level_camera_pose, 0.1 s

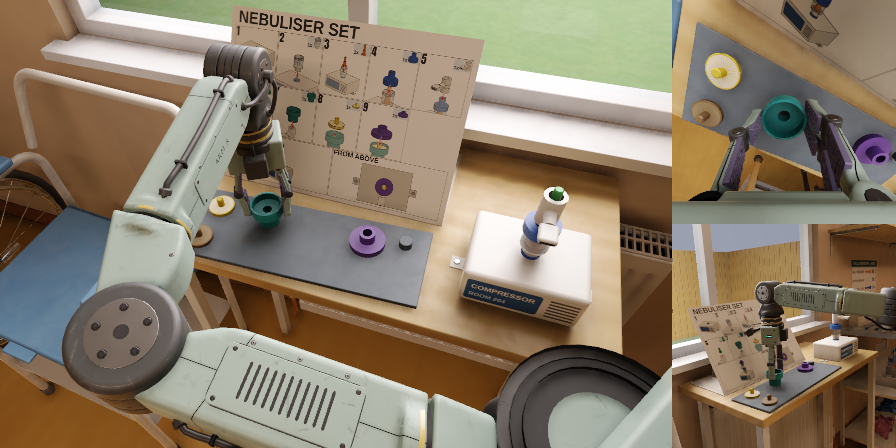R -140 588 542, -1 100 0, 99 1 17, 52. Camera 647, -3 77 64, 100 4 0
R465647386499600500599501517052

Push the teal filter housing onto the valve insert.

R469639384499600500599501517043
